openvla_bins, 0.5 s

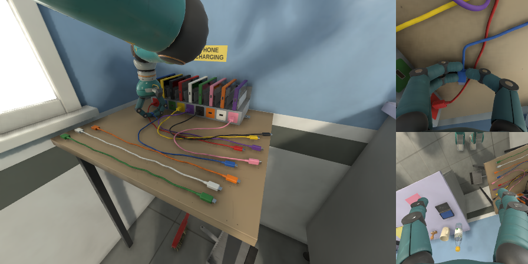R 246 -175 -82, 0 86 51, -70 -37 62, 126, tips 0 -75 146, 12 74 147, -12 74 147. L -182 -65 591, -4 83 56, -77 33 -55, 7, tips 0 15 129, 12 -7 130, -12 -13 131. Base. Head 46 31. Camera 253, 0 -86 -52

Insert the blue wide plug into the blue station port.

128 128 128 128 128 128 255 128 128 128 128 128 128 128 128 128 132 106 109 129 182 158 0 128 128 128 128 128 128 128 128 128 128 128 128 128 128
